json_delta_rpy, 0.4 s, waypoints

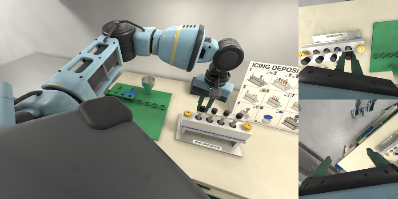R 349 -314 1304, 0 0 -100, 0 100 0, 110. L 490 165 1067, 0 0 -100, -20 98 0, 18. Base. Head 48 43. Camera 116 62 1408, 49 55 -68, 75 -67 0

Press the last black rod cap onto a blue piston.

{"right": {"position": {"x": -0.7, "y": -0.5, "z": 1.4}, "rotation": {"roll": -0.2, "pitch": -0.1, "yaw": 0.0}}, "left": {"position": {"x": -0.7, "y": -0.5, "z": 6.2}, "rotation": {"roll": -0.2, "pitch": -0.1, "yaw": 0.4}, "grip": 0.08}, "base": {"forward": -0.1, "left": 0.0, "turn_left": 0.0}, "head": {"pan": -0.8, "tilt": 0.0}}
